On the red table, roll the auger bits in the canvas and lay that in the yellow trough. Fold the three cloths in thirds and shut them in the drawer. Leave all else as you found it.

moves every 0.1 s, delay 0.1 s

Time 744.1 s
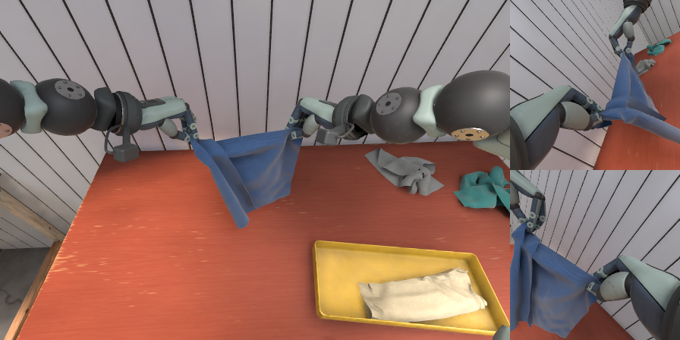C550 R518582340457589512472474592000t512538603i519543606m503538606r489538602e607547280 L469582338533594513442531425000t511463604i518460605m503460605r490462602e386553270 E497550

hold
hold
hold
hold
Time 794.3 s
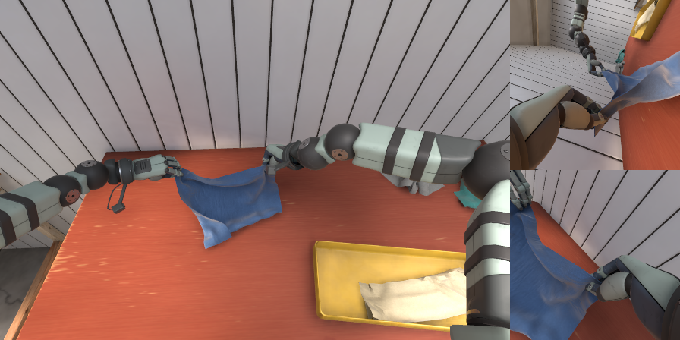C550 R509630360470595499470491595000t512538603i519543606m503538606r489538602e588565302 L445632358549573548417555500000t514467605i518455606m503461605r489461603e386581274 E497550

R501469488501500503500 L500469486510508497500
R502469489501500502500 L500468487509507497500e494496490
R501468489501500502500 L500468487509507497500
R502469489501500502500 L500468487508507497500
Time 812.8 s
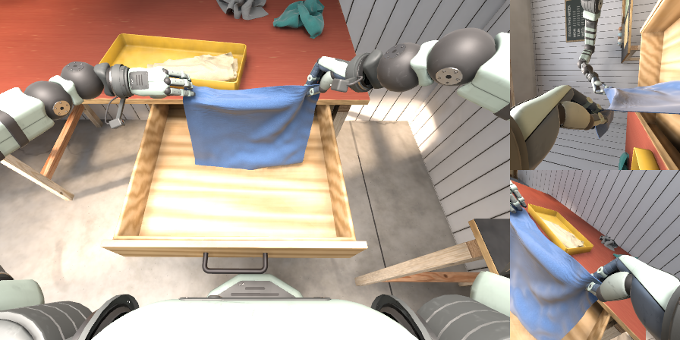C560 R531599358460591506475483595000t512538603i519543606m503538606r489538602e607553284 L462599358567557547426554540000t514467605i518455606m503461605r489461603e388569283 E500560

R501502514 L500502513500500500500
R500504513 L501503513
R500505512 L501504513
R500506512 L501505513499499500500
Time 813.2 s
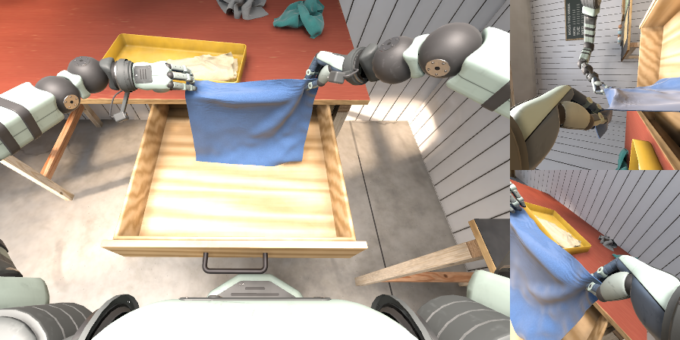C560 R531601364460591506475483595000t512538603i519543606m503538606r489538602e605554287 L462601365567557547426554540000t514467605i518455606m503461605r489461603e391571287 E500560

R501506512e493507509 L501506512
R501507512 L500507511499499501500
R500507512 L500507511
R500507511 L501507511
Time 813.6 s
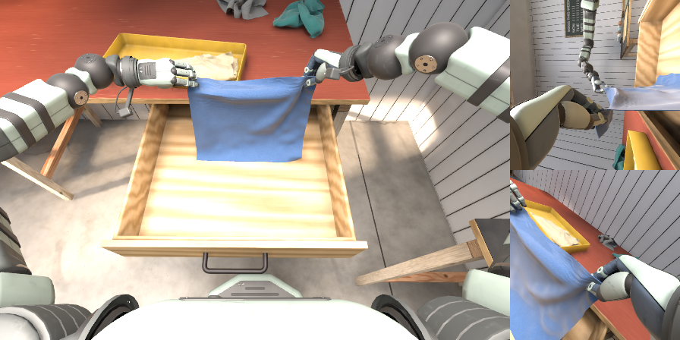C560 R531603369460591506475483595000t512538603i519543606m503538606r489538602e602555290 L462603370566559547425554538000t514467605i518455606m503461605r489461603e395572291 E500560

R500508511 L501508512499500501500
R500508511 L501507512
R501507511 L501507511499499501500
R500506510 L500506510
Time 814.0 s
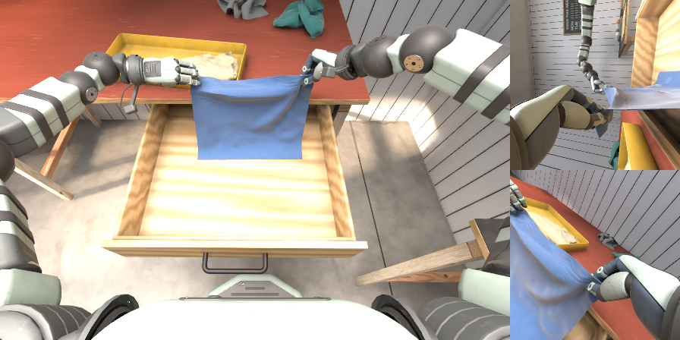C560 R531607374460591506475483595000t512538603i519543606m503538606r489538602e599557293 L462607375565560546424554537000t514467605i518455606m503461605r489461603e400575295 E500560

R500505509 L500505508
R500504507 L501504506
R501503504 L500503504
R501501501 L500501501500500501500
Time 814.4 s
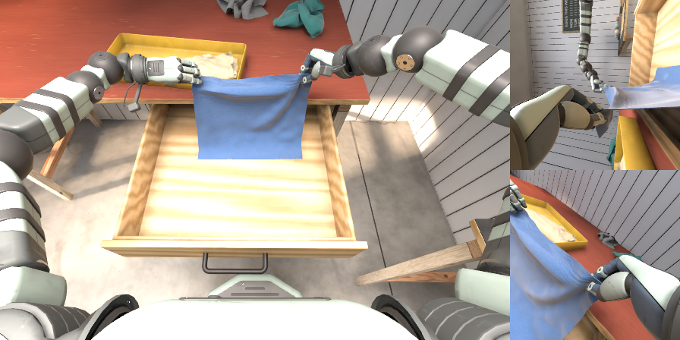C560 R531609378460591506475483595000t512538603i519543606m503538606r489538602e597558295 L462609378565560546424554537000t514467605i518455606m503461605r489461603e404577298 E500560

hold
hold
hold
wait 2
R500503497 L501502497
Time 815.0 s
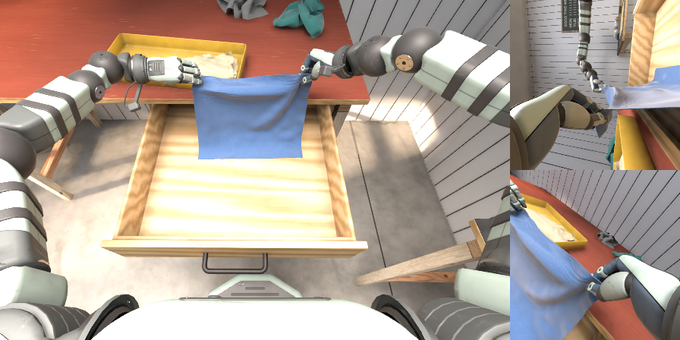C560 R531609378460591506475483595000t512538603i519543606m503538606r489538602e597558295 L462609379565561546424553537000t514467605i518455606m503461605r489461603e404577298 E500560

R500507495 L501506494
R500511493 L500511491500499501500
R500513492 L500513490
R500515491 L501513489500499501500
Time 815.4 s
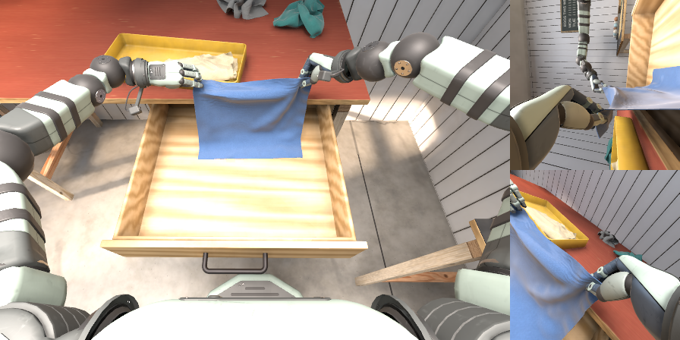C560 R531612376460591506475483595000t512538603i519543606m503538606r489538602e599560294 L462613377564561547423553536000t514467605i518455606m503461605r489461603e402578296 E500560

R500515491 L500515488500499501500
R500514491 L500514489500499501500
R500515491 L500514489499499502500
R500516490 L501514490
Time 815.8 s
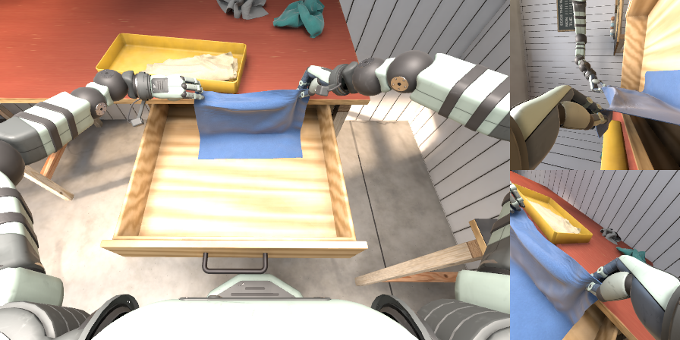C560 R531619373460591506475483595000t512538603i519543606m503538606r489538602e600563294 L462619373562562547422552535000t514467605i518455606m503461605r489461603e399578294 E500560

R500515491501501500500e504511498 L501514490500499501500
R500514490e504511498 L500515489500499501500
R500514490e503511499 L500513489
R500513489 L501513487500499502500e494504494
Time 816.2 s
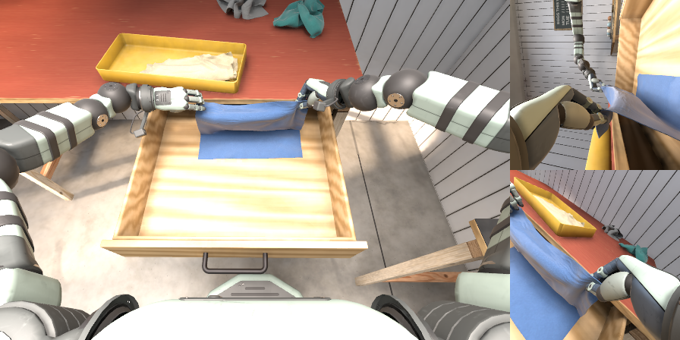C560 R531626369460591507476482595000t512538603i519543606m503538606r489538602e602567292 L462625369560564548420550533000t514467605i518455606m503461605r489461603e397579292 E500560

R500513488 L501513487e494505494
R500512487 L500512486500499501500
R500511487 L500510486
R500511486500500499500 L499511485500499501500
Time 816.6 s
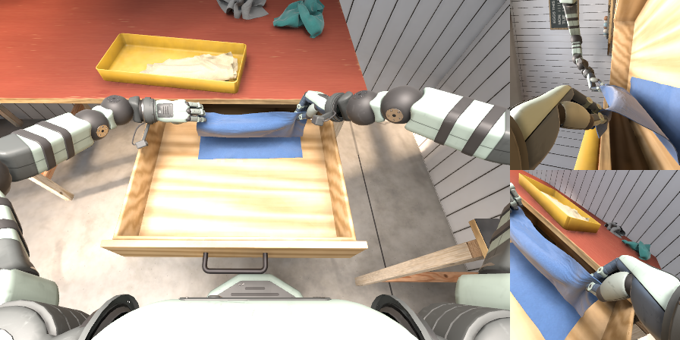C560 R531631365460591507476482595000t512538603i519543606m503538606r489538602e604570291 L462631364559565549419549532000t514467605i518455606m503461605r489461603e394581289 E500560

R500510485 L500511485500499502500
R500509486 L500510485
R500510485 L500511485
R500511485500500499500 L499513484500499500500
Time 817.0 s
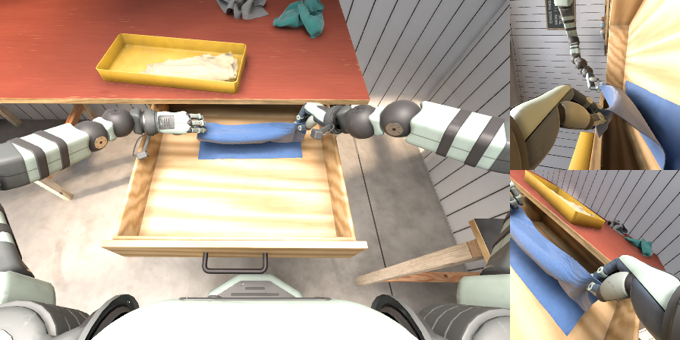C560 R531636360461592507476482595000t512538603i519543606m503538606r489538602e606572289 L462635358557566549418547532000t514467605i519455606m503461605r489461603e391580287 E500560

R499511486 L497513484
R498510486 L497511484501499499500
R499509485 L497511484
R499509485501500499500 L497511484501499500500
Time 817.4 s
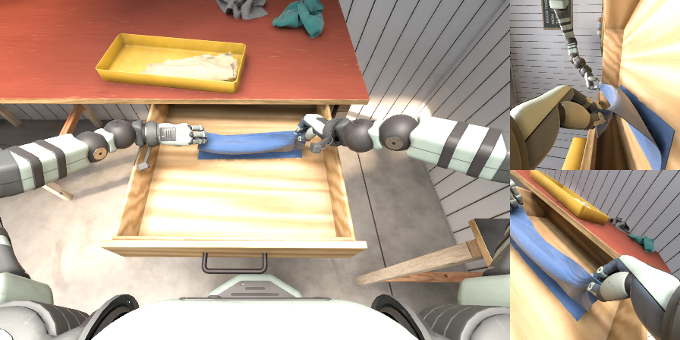C560 R531640354461592507476483595000t512538603i519543606m503538606r489538602e608573287 L462640352555567550417546530000t514467605i519455606m503461605r489461603e389581284 E500560

R499510485 L497511484
R499510486 L498510485500500500500
R499508488 L498509487500500500500
R499506491 L498506489
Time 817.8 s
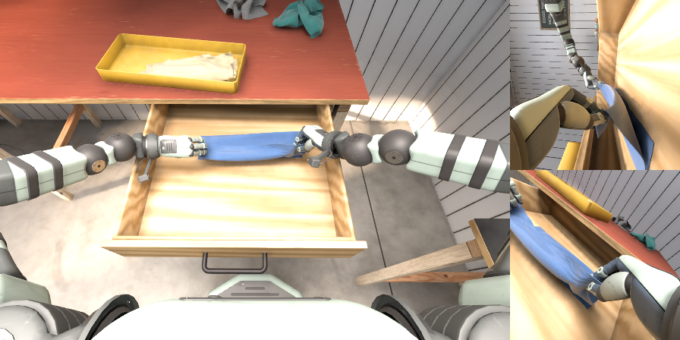C560 R531645348462592508476482595000t512538603i519543606m503538606r489538602e609576286 L462645347553568550416545529000t514467605i519455606m503461605r489461603e388581282 E500560

R500504493 L498505491
R500502496
hold
hold
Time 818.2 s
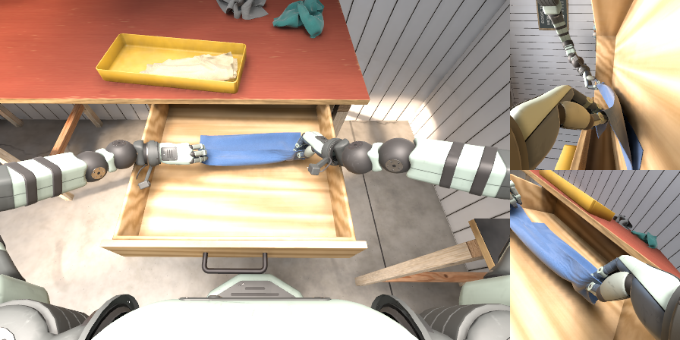C560 R531646346462592508476482595000t512538603i519543606m503538606r489538602e609576285 L462646344553568550415545529000t514467605i519455606m503461605r489461603e387582281 E500560

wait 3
R499499499
hold
hold
R499499499
hold
L498499499500500500500
R499500502500500499500 L498500501499499501500
R499501504 L498500503498499502500
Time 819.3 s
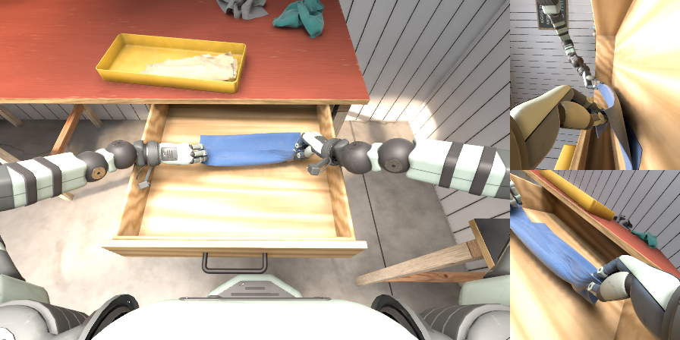C560 R530647347463592508476482595000t512538603i519543606m503538606r489538602e609576285 L462647345552569550415544528000t514467605i519455606m503461605r489461603e387582281 E500560

R500503507500501499500 L499500506496498503500
R500504509500501498500 L499500509494498504500
R500505510501500498500 L500501510493498505500
R500504511501500498500 L501501511493498506500
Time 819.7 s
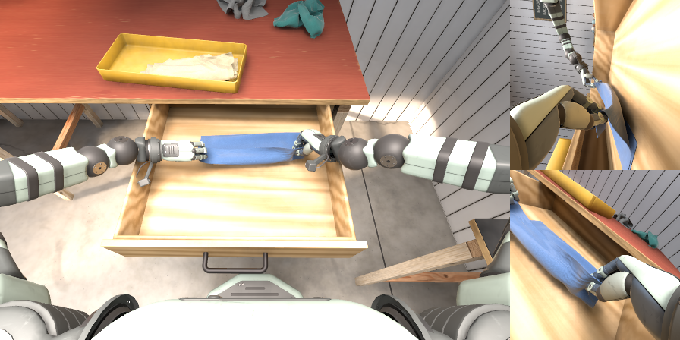C560 R531648351465593508476483595000t512538603i519543606m503538606r489538602e607576288 L461648348547575547412542522000t514467605i519455606m503461605r489461603e389580284 E500560

R500504510 L501502510492498506500
R500503511500500499500 L501503511492498506500
R500504510500500499500 L501504511493498505500
R501504511501501498500 L501503512493498504500
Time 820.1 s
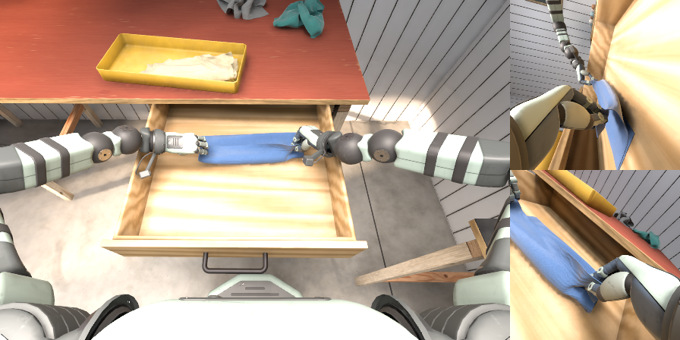C560 R531650355467594508476483595000t512538603i519543606m503538606r489538602e604577291 L461650352540583539408537515000t514467605i519455606m503461605r489461603e393578288 E500560

R500504510 L500503513493498504500
R500503510501500498500 L500503513494499504500
R501503511 L500503513495499503500
R501503511 L501503512495499503500
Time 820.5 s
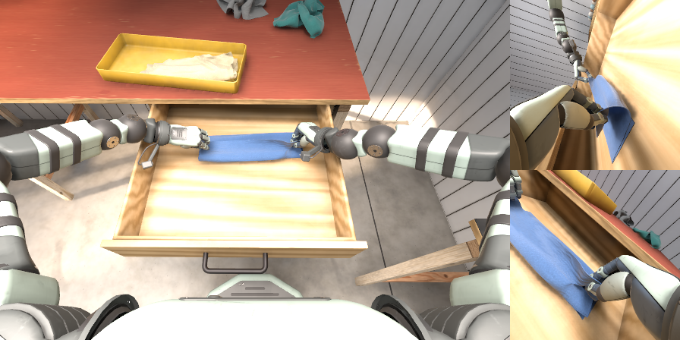C560 R531652360469595509475483595000t512538603i519543606m503538606r489538602e601577293 L461652358535588532406533510000t514467605i519455606m503461605r489461603e398578293 E500560

R500504510500501499500 L501504512494499503500
R500503510500501498500 L501503512494499502500
R500503511501500498500e493505505 L500503513494499502500
R500503511501500498500 L500503512495499503500
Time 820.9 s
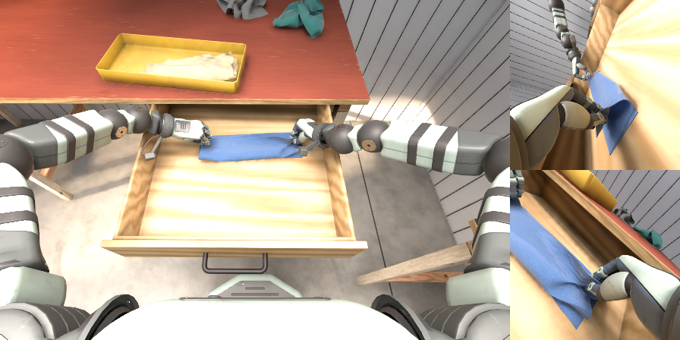C560 R531654365471595510476483595000t512538603i519543606m503538606r489538602e598578296 L461653363532592525405531506000t514467605i519455606m503461605r489461603e404579298 E500560

R501504509 L501504511495499503500
R501503508 L501503510496499502500
R500502506500500499500 L500502508497499502500
R500501504 L500500505497500501500
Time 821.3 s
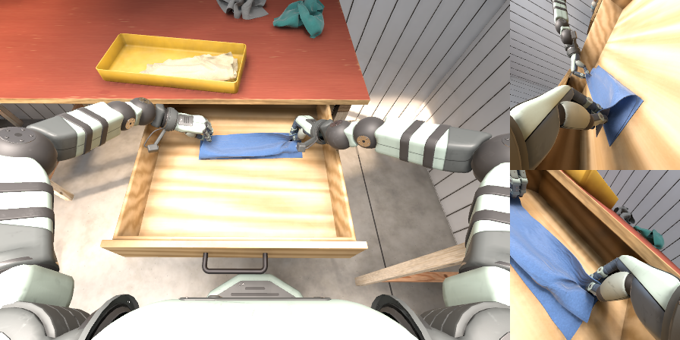C560 R531655369472596510475483595000t512538603i519543606m503538606r489538602e596580297 L461655368528594520404528503000t514467605i519455606m503461605r489461603e410581301 E500560

R500500502
hold
L500499499
hold
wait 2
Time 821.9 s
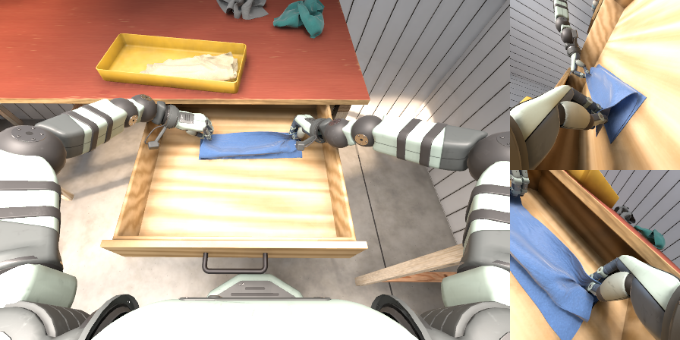C560 R531656369473596510476483596000t512538603i519543606m503538606r489538602e595580298 L462655368528594518404528503000t514467605i519455606m503461605r489461603e412581302 E500560

hold
R501499499
hold
hold
R501499499
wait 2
R501499500501500500500
R501499501502500500500t505525484i497482490m501493494r500504500 L499499499t503467481i497521490m501505496r499495501
R501499500502500500500t502505496i499500498m500507498r499513501 Lt500494496i499499499m500488501r499481502
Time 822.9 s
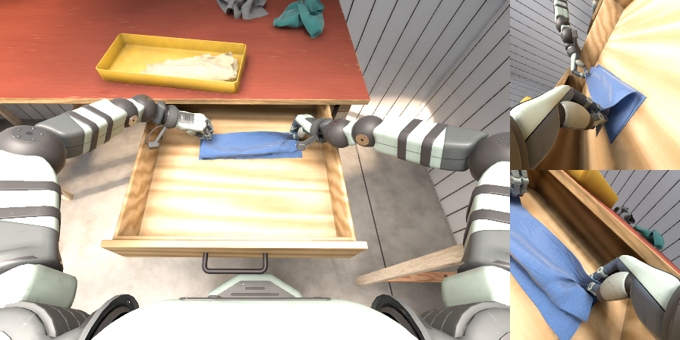C560 R531656370473596511475482595000t513538603i519543606m503539606r489539602e595580298 L462655368528594518404528503000t514467605i519455606m503460605r489461603e412581302 E500560

R501499500502500500500t500485502i499515501m500517500r498521502 L499498499t499518499i499480499m500474500r499472501
R501499500502500501500t499479502i499516500m499518500r500515500 L499498499t498524499i499477499m500477500r501479499
R501499500502500501500t499475504i498514499m499518501r501507499 L499498499500500501500t498526500i499477498m500485499
R501499500502500501500t499487501i499507499r501504498 L499498499t499513500i500490499m500491499r501493498
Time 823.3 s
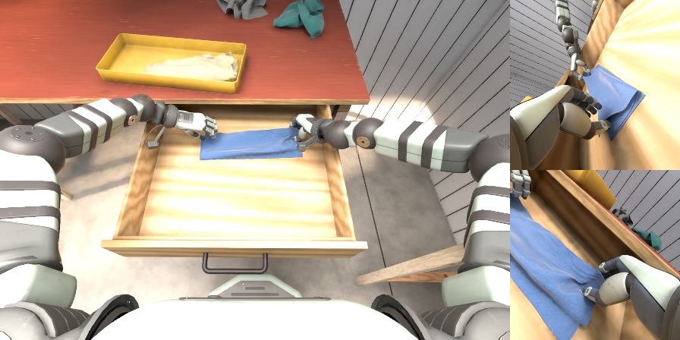C560 R532655370472595513476479595023t513522604i518558606m503557605r489557603e596580297 L461655368528594518404528503038t513486604i517434606m503436606r489436603e411581302 E500560

R501499500t500496500i500502500m500503500
R501500500502500500500t500501500i500499500 L499498498m500497500
R501499501
R500499500502500501500 L499498499
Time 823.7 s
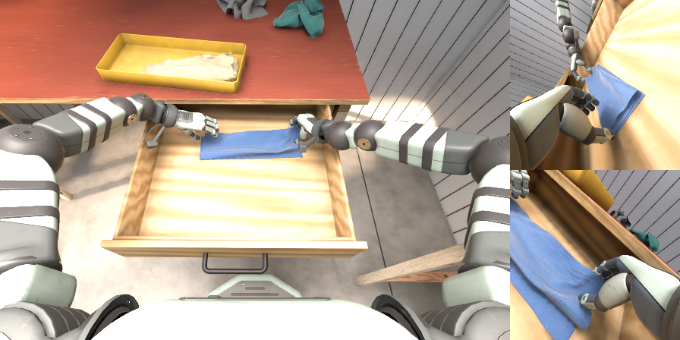C560 R532655371472595516476477594029t513518605i518560605m503560605r489559602e596581297 L461655368527595518404527503047t512491605i518431605m503431605r489431602e411580302 E500560

R500499501
hold
R500499500501500500500
hold
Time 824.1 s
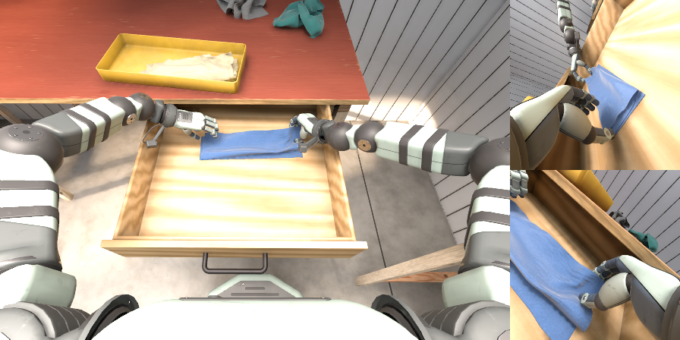C560 R532655371471594517476475594029t513519605i518560605m503560605r489560602e596581297 L460654368527595518404527503047t512491605i518431605m503431605r489431602e411580302 E500560

hold
R502494498503500501500 L498495498500500499500
R503490497506500503500 L497491498501500498500
R505485496509499504500 L496485498502501497500
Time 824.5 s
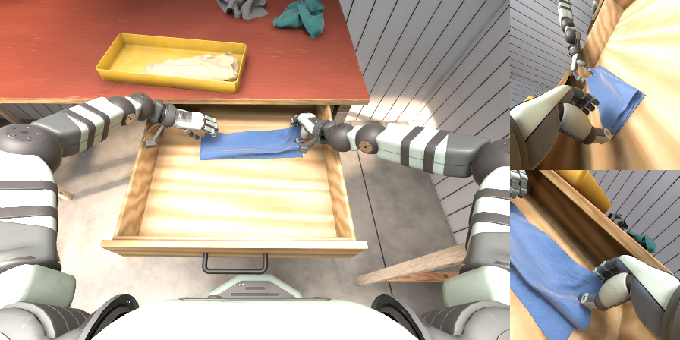C560 R533653371469593521476471593029t513519605i518560605m503560605r489560602e598581295 L460653368529594518404529503047t512491605i518431605m503431605r489431602e410580301 E500560

R507482495510499505500 L496483498502501496500
R507481494509499505500 L495481497502501496500
R505482492507499505500 L495481495502501496500
R504482490504499504500 L495482493502501496500
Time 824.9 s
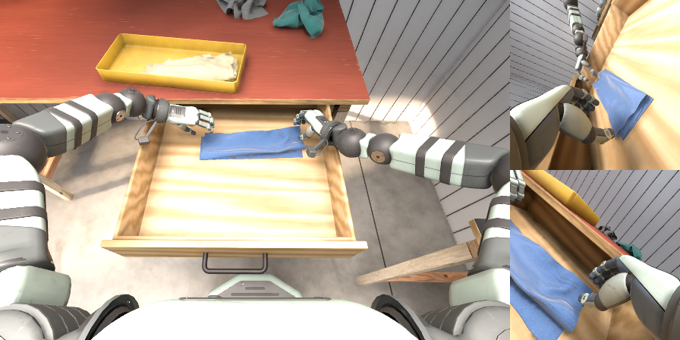C560 R535646369463587532478458588029t513519605i518560605m503560605r489560602e604581290 L458646368534592520406534505047t512491605i518431605m503431605r489431602e406577299 E500560

R504482489502499503500 L496483491501501496500
R503482488501499502500 L497483490501501496500
R503483487500499502500e510497489 L497483489502501496500
R503483488499498502500 L497483490502501497500e489498489
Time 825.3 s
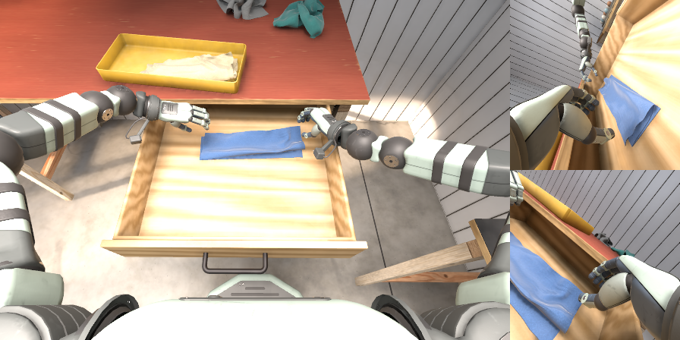C560 R536639365459585533478456587029t513519605i518560605m503560605r489560602e609579285 L457639364540589522408539507047t512491605i518431605m503431605r489431602e400574296 E500560

R504483488499498502500 L497484490501500497500e488499491
R503483488500499502500 L497484489501501497500
R503483487500499502500 L496484489501501496500
R503484488499499502500 L497484490501501496500
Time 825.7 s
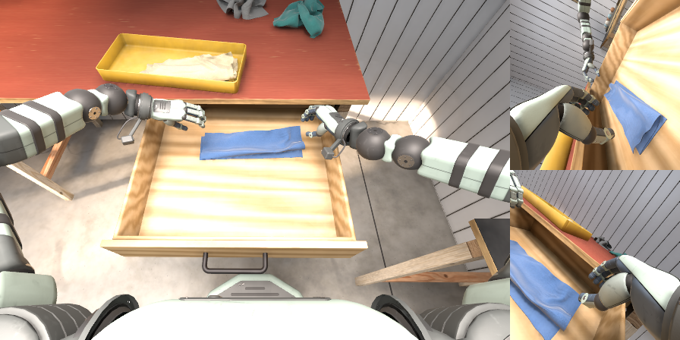C560 R537632360456584531477456587029t513519605i518560605m503560605r489560602e613576280 L456632360544587523410543509047t512491605i518431605m503431605r489431602e395572291 E500560

R503486489499499502500 L498486491501501497500
R502489492 L498489493
R501492494500499501500 L499492495501500499500
L499496497
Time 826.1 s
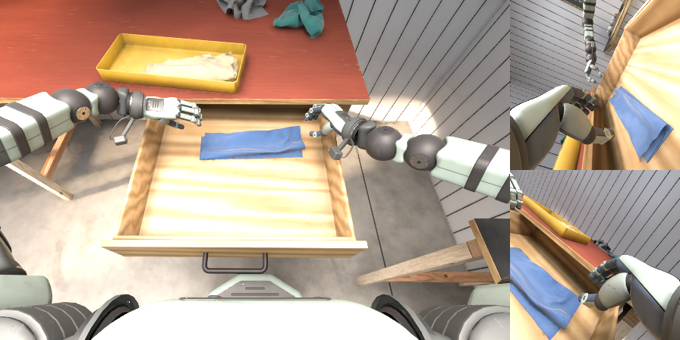C560 R538628357454584530477456587029t513519605i518560605m503560605r489560602e616574277 L455628358547585524412546510047t512491605i518431605m503431605r489431602e392570288 E500560

R500498498500500501500
hold
hold
R498504502498501497500t500503500i500499500m500498500r501499500
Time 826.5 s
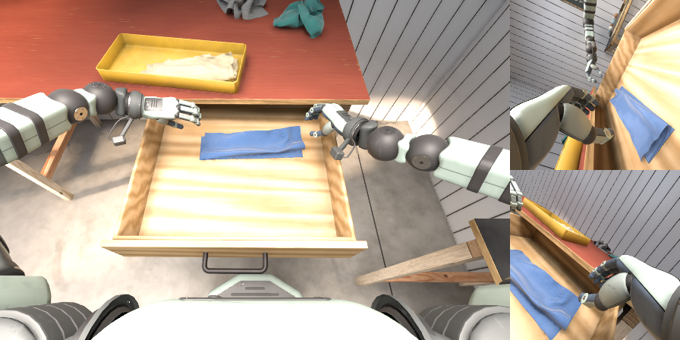C560 R538627356453583530478456587029t513519605i518560605m503560605r489560602e616574276 L455627358547585524412546510047t512491605i518431605m503431605r489431602e392570288 E500560

R495510505495501495500t500506500i500495500m500495500r501495500
R492517509493501492500t500509500i500492500m500492500r500492500
R490521510491502490500t500505500i500490500m500495500r500491500
R489523511490502489500t500505500i500495500m500495500r500496500
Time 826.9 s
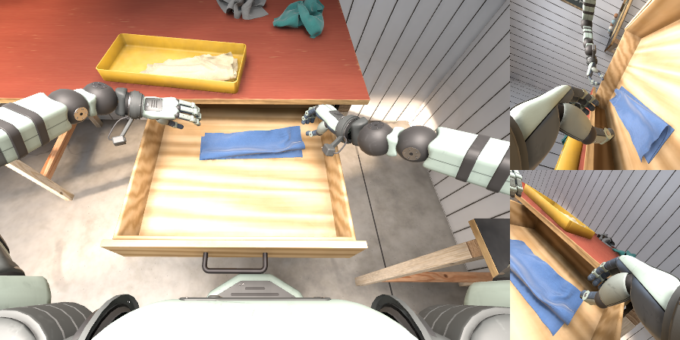C560 R535634360463590522475467591015t513526605i518553605m503553605r489552602e610573284 L455627358547585524412546510047t512491605i518431605m503431605r489431602e392570288 E500560

R489523511490502489500t500501500i500499500m500499500r500497500
R490523511490502489500t501511497i500496498m500496499
R490523511490502489500t500502500i500498500m500499500r500499500
R490523511491502490500t500505498i500497499m500498499r500499500
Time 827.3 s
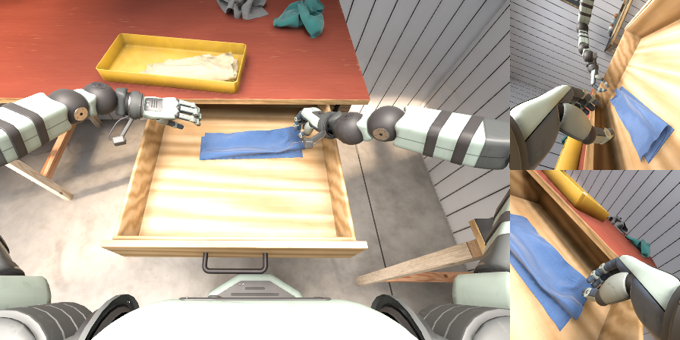C560 R532644364478597509474485595004t513532604i518548604m503550605r489550602e599571296 L455627358547585524412546510047t512491605i518431605m503431605r489431602e392570288 E500560

R491523511492502492500t502516493i499491497m500495498
R493522510493501494500t500499500i500501500m500501500
R495520508495500495500t501508497i500496498m500498499
R497515506497500496500t500500501i500499500m500501501
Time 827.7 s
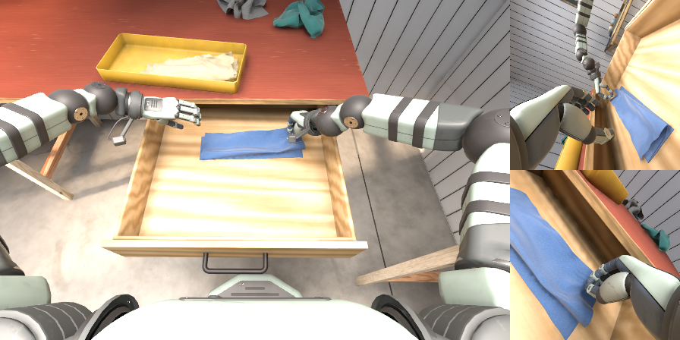C560 R529654369488599499475497597000t513536602i517547604m503549604r490549602e587572303 L455627357547585524412546510047t512491605i518431605m503431605r489431602e392570287 E500560

R498511504498500498500t501511496i500493498m500497499
Rt502512495i500492498m500497499r500496500
Rt500495502i500502501m500501501r500499500
R501499499500500500500t500490503r500501500
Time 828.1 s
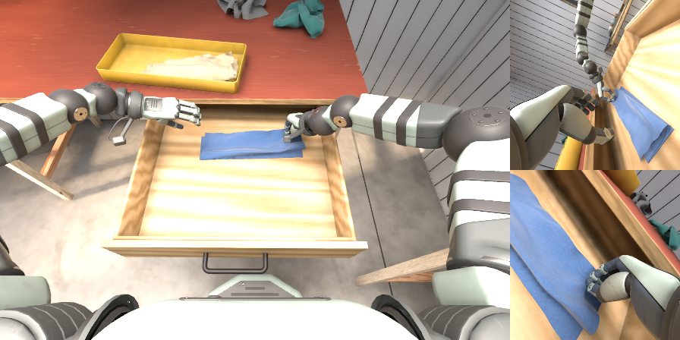C560 R529657370490599497475500597000t513539602i518546605m503547604r489547602e584574305 L455627357547585524412546510047t512491605i518431605m503431605r489431602e392570287 E500560

Rr500502500
hold
R500500499
R500501499
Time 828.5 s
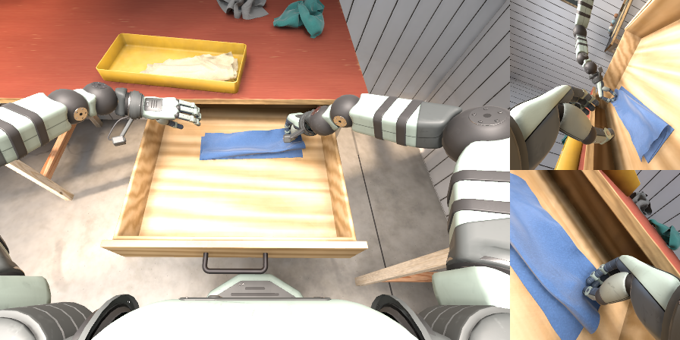C560 R529657370490599497475500597006t513530604i517548605m503549605r489549602e584574305 L455627357547585524412546510047t512491605i518431605m503431605r489431602e392570287 E500560

hold
R501501499
R501501499
R501501499
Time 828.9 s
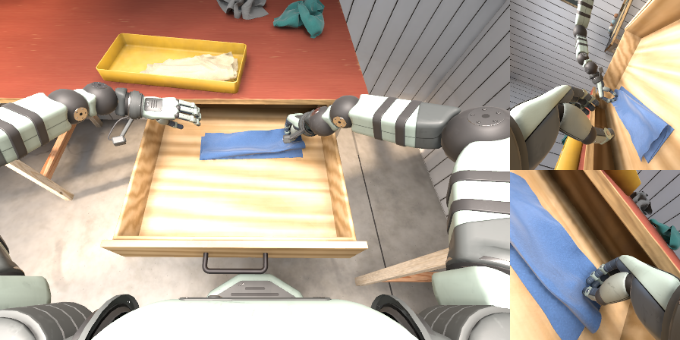C560 R529658370490599497475500597006t513530604i517548605m503549605r489549602e584574305 L455627357547585524412546510047t512491605i518431605m503431605r489431602e392570287 E500560

R500501499
R500502499
Ri500501500e499507500
R501499499e498500501
